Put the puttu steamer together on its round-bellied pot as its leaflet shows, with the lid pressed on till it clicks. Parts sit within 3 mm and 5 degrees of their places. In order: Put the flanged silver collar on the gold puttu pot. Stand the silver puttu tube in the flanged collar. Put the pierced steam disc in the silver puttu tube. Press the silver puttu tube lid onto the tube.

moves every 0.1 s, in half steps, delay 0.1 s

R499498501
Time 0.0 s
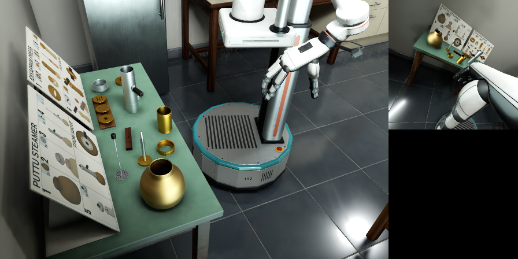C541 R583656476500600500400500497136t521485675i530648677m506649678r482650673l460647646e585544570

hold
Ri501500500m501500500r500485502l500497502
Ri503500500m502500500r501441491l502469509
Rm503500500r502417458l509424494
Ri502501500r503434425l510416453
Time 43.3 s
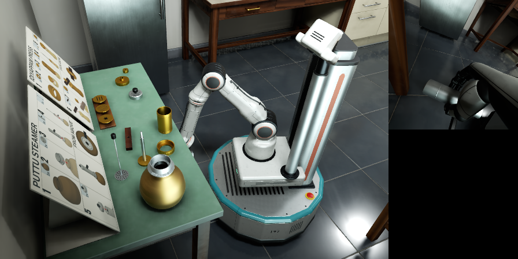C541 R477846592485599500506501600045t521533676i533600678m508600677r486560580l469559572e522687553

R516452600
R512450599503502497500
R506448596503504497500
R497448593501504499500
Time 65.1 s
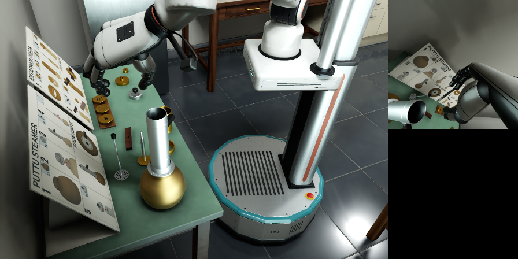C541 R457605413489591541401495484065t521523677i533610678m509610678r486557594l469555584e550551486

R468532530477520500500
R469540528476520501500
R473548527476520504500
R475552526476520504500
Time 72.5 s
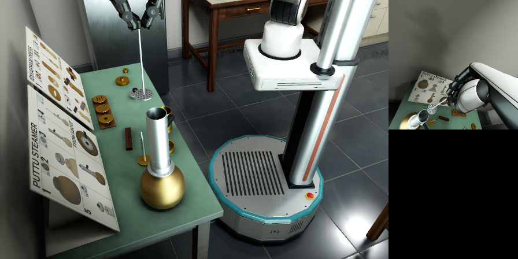C541 R473563406491600500400491497002t521552677i533576678m509575678r486560580l469559572e559535498

R513524499
R506512503
hold
R501498501
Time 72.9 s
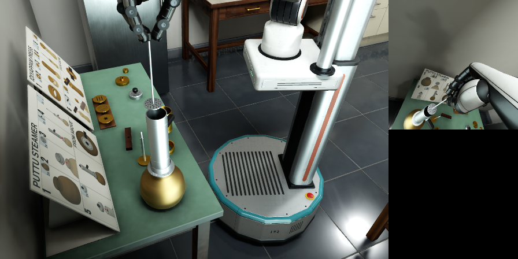C541 R476568405491600500400491497002t521552677i533576678m509575678r486560580l469559572e562534499

hold
hold
R503502503
R503506503
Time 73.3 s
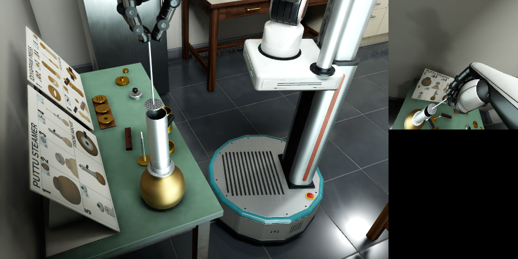C541 R476568404491600500400491497002t521552677i533576678m509575678r486560580l469559572e561534499

R504508501499498499500
R504506501
R504504501
R504506501
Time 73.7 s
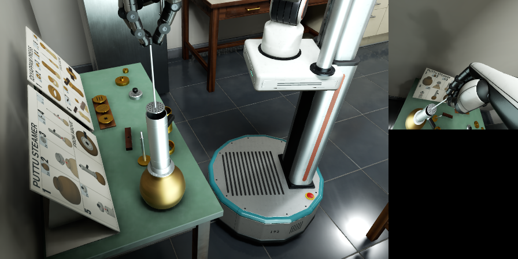C541 R477570404492600499400492496002t521552677i533576678m509575678r486560580l469559572e562533500

R504508501
R503508503
R503506503
R501506501
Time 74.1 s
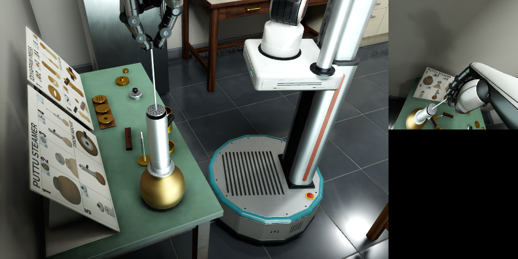C541 R477572404492600499400492496002t521552677i533576678m509575678r486560580l469559572e562533500

R501506501
R503508503
R503508503t500511496i499493497m500496498r500501499
R501506504
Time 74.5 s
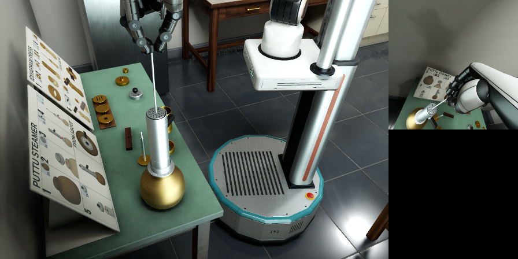C541 R477574404492600499400492496002t521552677i533576678m509575678r486560580l469559572e562533501

R500504503
hold
hold
hold
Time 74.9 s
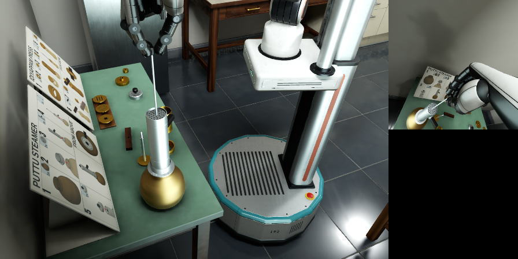C541 R477575404492600499400492496002t521552676i534575678m509575678r486561579l469559572e562532501

R503512503
R503528503
R503550503
R503562503499500499500
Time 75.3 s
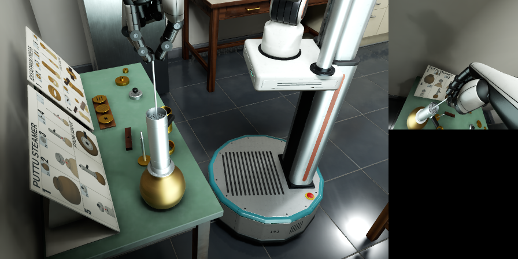C541 R477580404492600499400492496002t521552676i534575678m509575678r486561579l469559572e563532501

R503576503
R501580504
R501582504
R501578504
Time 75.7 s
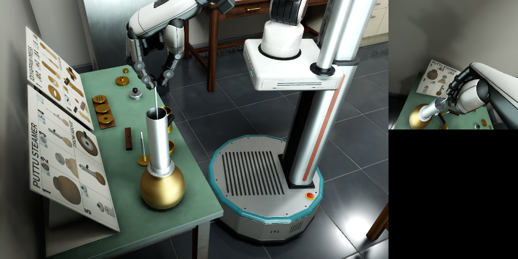C541 R477597404493600499400493496002t521552676i534575678m509575678r486561579l469559572e563531502

R503566503
R503552503
R503536503
R503526503
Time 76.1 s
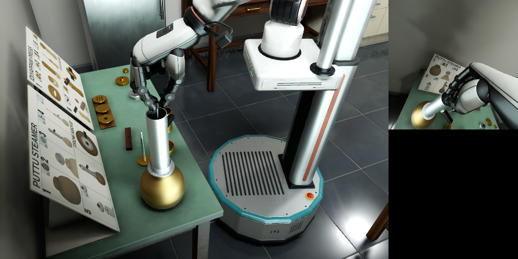C541 R478611404493600499400493497002t521552676i534575678m509575678r486561579l469559572e563532501

R503518503
R501512504
R500504503
hold
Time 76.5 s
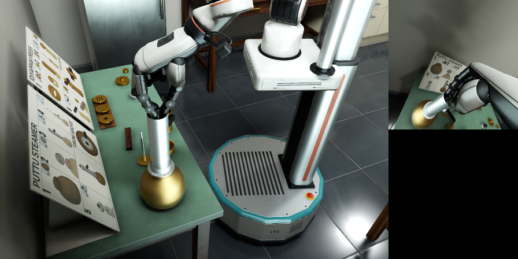C541 R477615404493600499400493496002t521552676i534575678m509575678r486561579l469559572e562533501

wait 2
R503498503t501506499i499497499m500498499
R503500503t500501500i500499500m500499500
Rt500499500i500501500m500501500
R501496501t500498500i500502500m500502500
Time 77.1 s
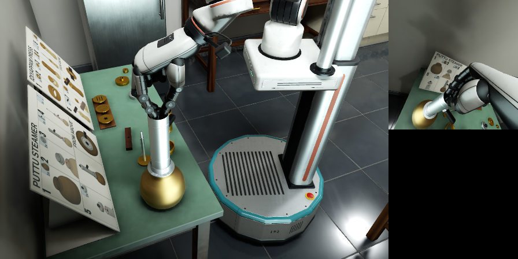C541 R478616404493600499400493497003t521551677i534576678m509576678r486561579l469559572e562533501

R501486501t500498500i500503500m500503500
R501476507t500497500i500503500m500503500
R499470527t500491500i500511500m500511500r500498505l501498504
R494474554500502500500t500486500i500515500m500516500
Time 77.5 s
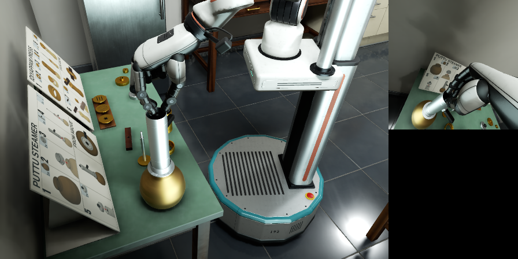C541 R478612405493600499400493496010t521548676i534580678m509579678r486561579l469559572e563532501

R489484579500506500500t500486500i499516500m500516500r500496506l501498508
R486496599500510500500t500493500r500498507
R483512605501512499500t500499500r500499506l500500504
R482526600501512499500r500501505l500500502
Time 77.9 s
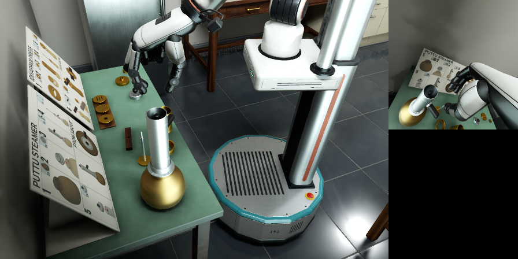C541 R475611423492600499400492502042t521534676i534597678m509597678r486557589l469556581e566526512

R478538596501514499500r500500503l500500502
R475544596503518500500r500500503l500500502
R473546592503518500500l501500502
R473548592500520500500l501499501
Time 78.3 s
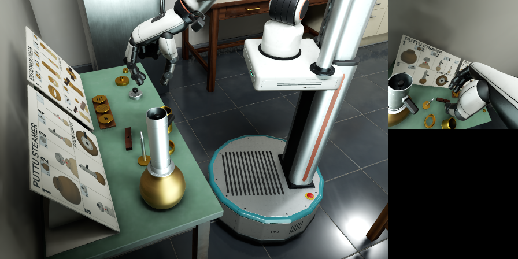C541 R470619444493600500401493513041t521535677i533598678m509598678r486557593l469556583e567522521

R472550591500520500500l501499501
R472550591503520500500
R472550591503522500500
R472550588503522500500
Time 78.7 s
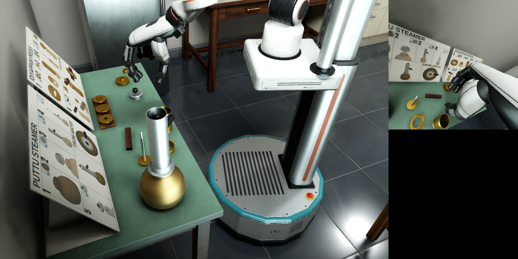C541 R463631463494600501404494527041t521535677i533598678m509598678r486557594l470555584e565522524

R471552589501522501500
R469552588501522501500
R471552589500524500500
R469552588501522501500
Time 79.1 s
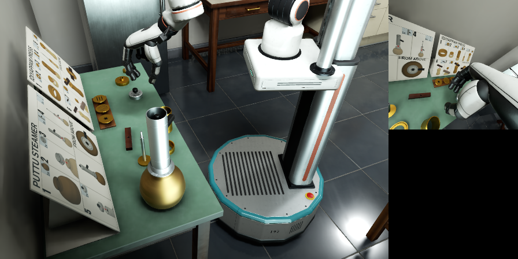C541 R457642483495600502410495543041t521535677i533598678m509598678r486557594l470555584e561523525

R471552589503522500500
R471552586501522501500
R469552588501522501500
R471552586501520501500
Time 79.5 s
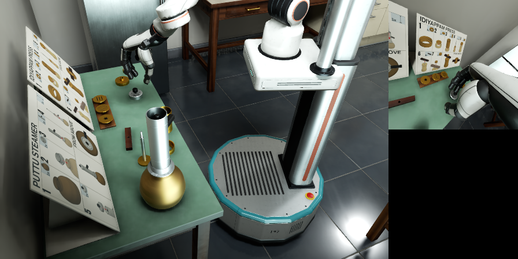C541 R450655502496600503419495558041t521535677i533598678m509598678r486557594l470555584e553526525

R471554586501518501500
R471556586501518501500
R471554581501516501500
R473550575501512501500
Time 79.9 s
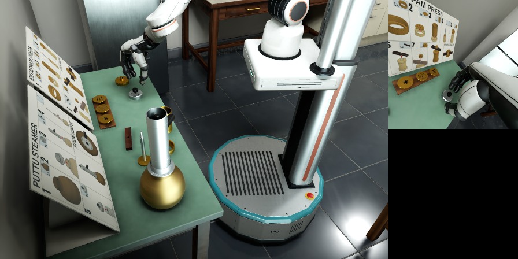C541 R443667520497600503427496568041t521535677i533598678m509598678r486557594l470555584e542531527

R480542559501508501500
R485532544
R490526530
R494520517
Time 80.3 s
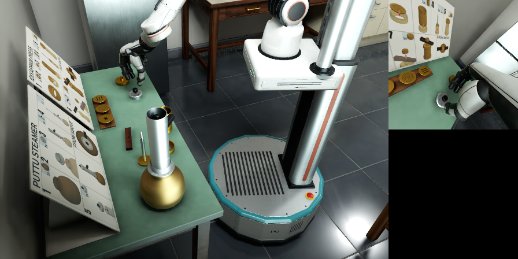C541 R439676533498600503431496572041t521535677i533598678m509598678r486557594l470555584e534536529

R499510507
hold
hold
hold
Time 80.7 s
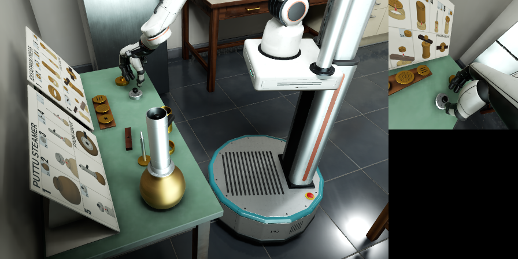C541 R438678534497600504431495572041t521535677i533598678m509598678r486557594l470555584e531537530

hold
R500498500
hold
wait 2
R501510501t500505500i500495500m500495500
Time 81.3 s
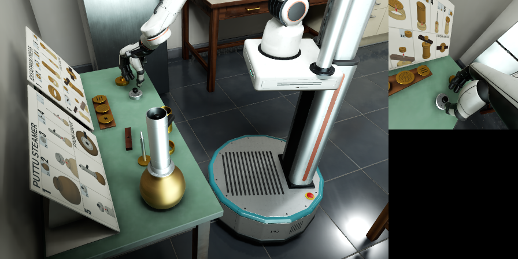C541 R438678534497600504431495572041t521535677i533598678m509598678r486557594l470555584e531537530

R501520501
R503528503t500504500i500495500m500495500
R503530503t500504500i500495500m500495500
R503532500t500504500i500495500m500495500
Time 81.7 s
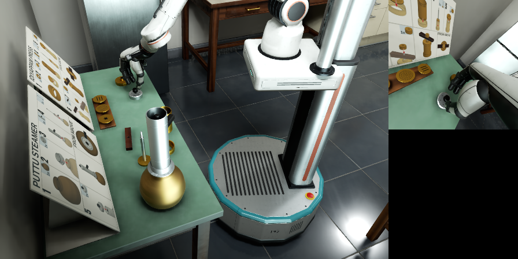C541 R438682534497600504431495572031t521540676i533593678m509593678r486557594l470555584e529539529

R501528501t500504500i500495500m500495500
R501520501t500504500i500495500m500495500
R501510501t500504500i500495500m500495500
R501504501t500504500i500494500m500495500
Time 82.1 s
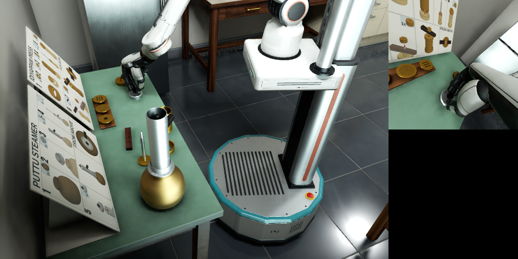C541 R438689534497600504431495572020t521545677i534586678m509586678r486557594l470555584e525543528

Rt500504500i500494500m500495500
Rt500505499i500497499m500498499
Rt502516495i498493497m500494496r500501496l500501497
Rt503527490i497488495m499489494r500500496l501500496
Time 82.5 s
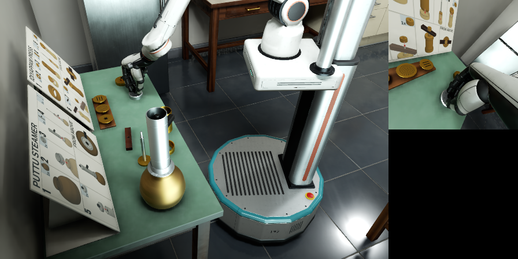C541 R438689534497600504431495572014t521547677i534582679m509582679r486557594l470555584e525543528

Rt503528489i497486494m499487493r500500496l501501496
Rt503528490i497484494m499486494r500500496l501501496
Rr500500496
R501494501r500501496l500501497
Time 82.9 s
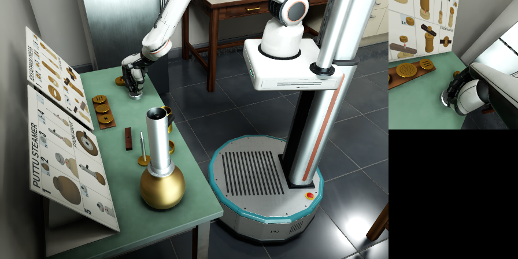C541 R438690534497600504431495572010t521550676i534582678m508582677r486557588l470557579e525543528

R501480501r499501496l500501497
R503464497
R510450476r499501496l500501497
R517442452
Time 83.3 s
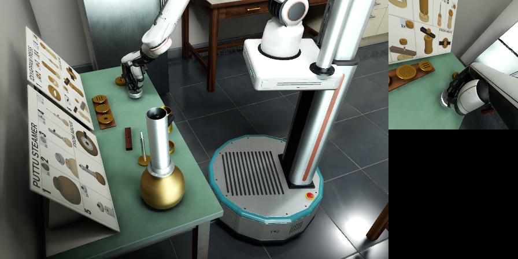C541 R438686534497600504431495572010t521550676i534582678m508581677r486558584l470558575e527541528

R521436433500496500500l500501498
R524432425500494500500r500502498
R525430421500494500500
R527432422500492497500
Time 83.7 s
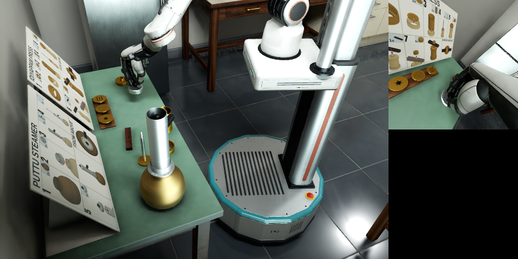C541 R442672520495600504429494570010t521550676i534582678m508581677r486559580l469559573e537534525

R524428422500492497500
R524428425499492499500
R525428424499490499500
R525428424499490499500
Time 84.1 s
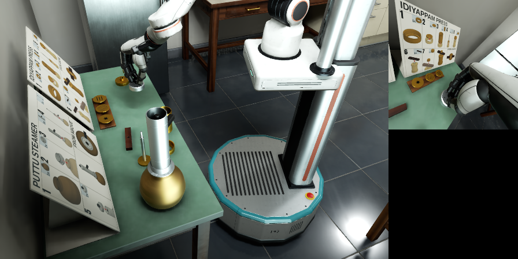C541 R447657503495600504425494566010t521550676i534582678m508581677r486560580l469559573e547529523

R524426425499490499500
R525428426499490499500
R525426424499490499500
R524426422500490497500
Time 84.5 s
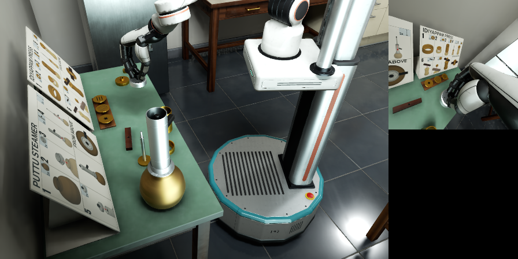C541 R452642486495600504421493561010t521550676i534582678m508581677r486560580l469559573e555526522

R524428425500488497500
R525430424499488499500
R527428422499490499500
R525430421499490499500
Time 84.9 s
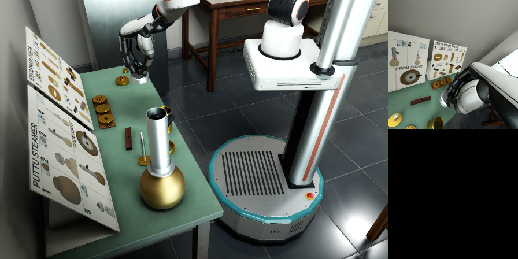C541 R457626469495600504416494554010t521550676i534582678m508581677r486560580l469559573e560525520

R524434422499490499500
R525434421499490499500
R527436419499490499500
R527438416497490500500
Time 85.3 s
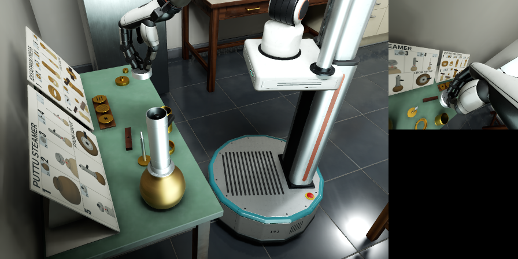C541 R463612451495600503413494548010t521550676i534582678m508581677r486560580l469559573e561526516

R527442414497490500500
R529450414500492500500
R529460408500492500500
R531474407499494499500
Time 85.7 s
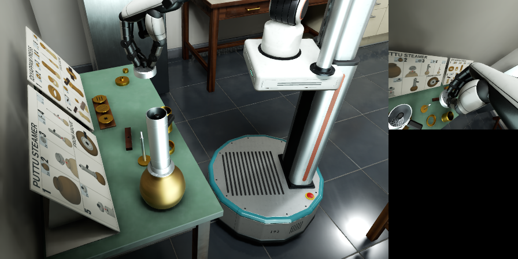C541 R469599432495600503410494542010t521550676i534582678m508581677r486560580l469559573e561530507

R529492408499494499500
R528512415497494500500
R520528438
R513532459
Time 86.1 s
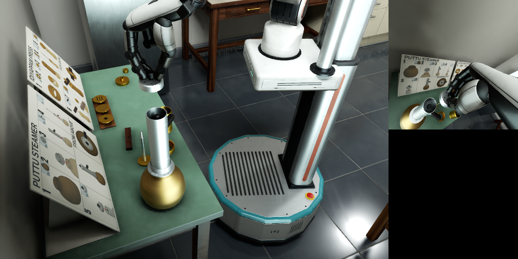C541 R475597411495600503408495538010t521550676i534582678m508581677r486560580l469559573e559539494

R507530479
R506524492
R503512500
R501502501
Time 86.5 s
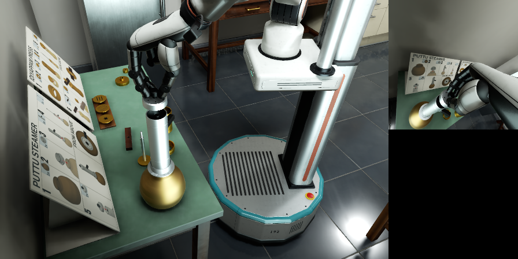C541 R477604405495600502408495538010t521550676i534582678m508581677r486560580l469559573e558543489

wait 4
R501498504
hold
R501498504
hold
hold
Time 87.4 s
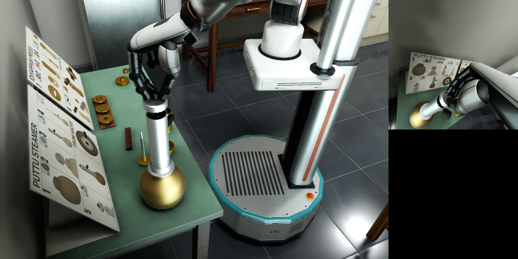C541 R477605405495600502408495538010t521550676i534582678m508581677r486560580l469559573e558543489

hold
R501500501
R503504500
R504508499
R504508499
R503508500
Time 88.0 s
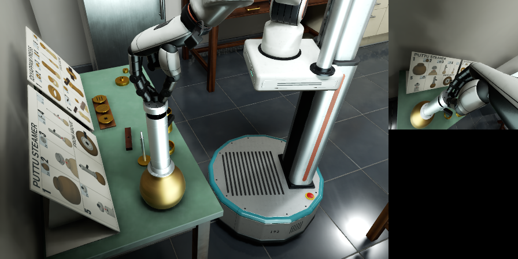C541 R477606404495600502408495538010t521550676i534582678m508581677r486560580l469559573e558543489

R503506500
R503506500
R503508503
R503508503t503527490i497484494m500488495r500501499
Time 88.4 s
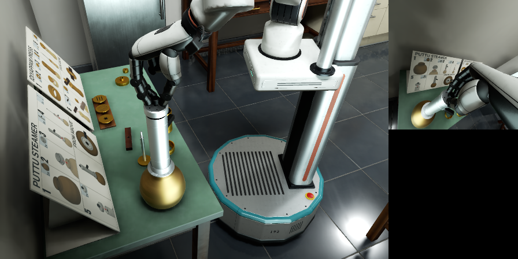C541 R477608404495600502408495538010t521550676i534582678m508581677r486560580l469559573e558544488

R503506503
R501508501
R500508503
R501506504
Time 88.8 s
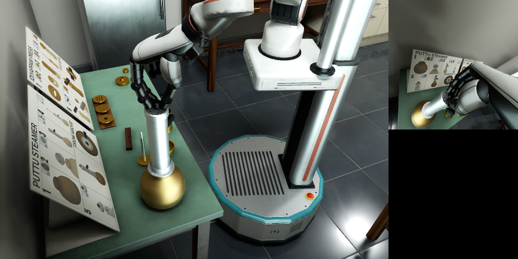C541 R477611404495600502408495538010t521550676i534582678m509581678r486561579l469559573e558544488

R503506503
R503508503
R503508503
hold
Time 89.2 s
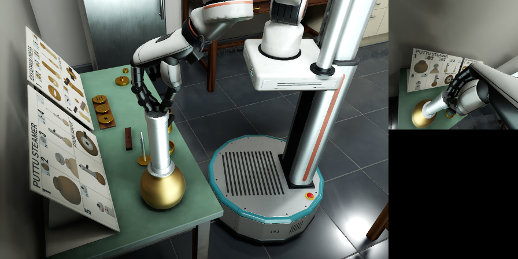C541 R477613404495600502408495538010t521550676i534582678m509581678r486561579l469559573e558544488

R503498503
R500498503
hold
hold
hold
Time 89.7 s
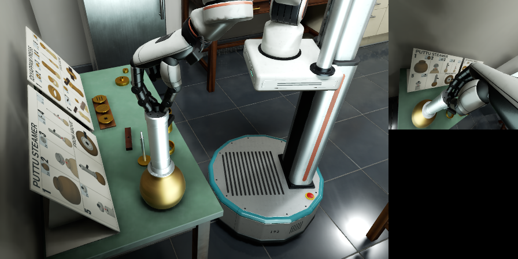C541 R477613404495600502408495538010t521550676i534582678m509581678r486561579l469559573e558544488

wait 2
R503502503
R503508503
R501512501
R501516501
R503518503
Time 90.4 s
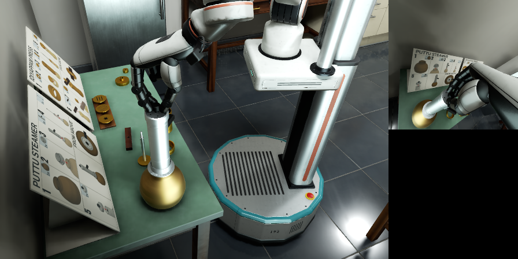C541 R477613404495600501408495538010t521550676i534582678m509581678r486561579l469559573e558544488

R503522503
R500498503500500500500
Rt503527490i497485495m499486494
hold
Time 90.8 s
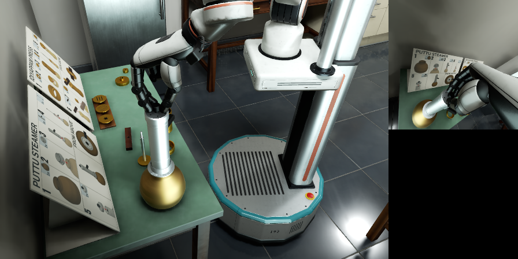C541 R477613404495600501408495538010t521550676i534582678m509581678r486561579l469559573e558544488

hold
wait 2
R503498503501500499500t503524492i497488496m499489495
Rt501510497i499495498m500495498
Rt500499500i500501500m501500500
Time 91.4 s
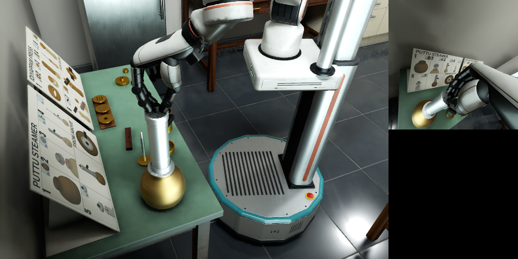C541 R477613404495600502408495538010t521550676i535582678m509581678r486561579l469559573e558544488

Rt500499500m500501500
Rt500499500i500501500m500502500
R501494501t500498500i500502500m500502500
R501478501t500496500i500505500m500505500r500500501l500500501
R501456504t500490500i500512499m500512499r500496504l500500504
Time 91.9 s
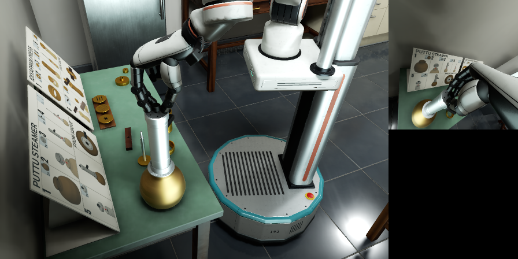C541 R477613404495600502408495538016t521547676i535585679m509584678r486561579l469559573e558544488

R509432511t500488500i499513499m500515499r500497509l501497507
R516420521t500492500i499508500m500509500r500499506l501498504
R527424535r500500504l501497505
R535438547r500500503l501498504
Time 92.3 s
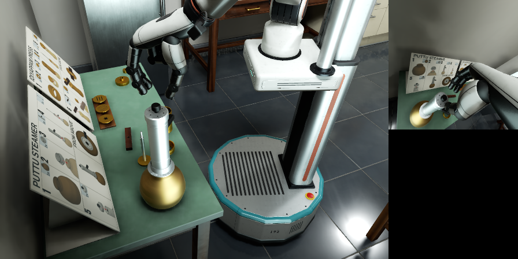C541 R479600406495600502408495538041t521535676i534598678m509599677r486558587l469557579e559541490

R534452545l501498504
R528466537r500500503l500500503
R521476527r500500503
R514482520r500500503
